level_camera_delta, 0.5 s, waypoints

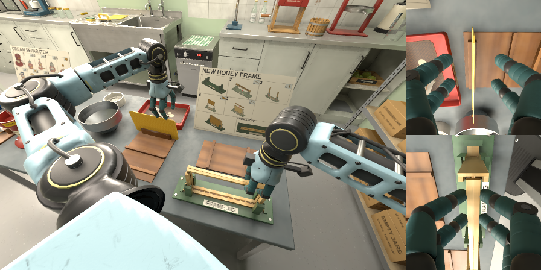R 144 414 196, -5 100 1, -24 0 -97, 12, tips 19 -14 131, 19 14 131, -19 14 131, -19 -14 131. L -153 395 504, -1 100 0, -30 -1 -95, 50, tips 19 33 131, 19 -33 131, -19 -33 131, -19 33 131. Base. Head 45 47. Camera 575, 0 73 68, 100 0 0

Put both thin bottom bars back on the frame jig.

R503503499500500499488t500504499i499494498m499494498r499505498 L500500500500500500501i500500500m500501500r500500500 B500500500
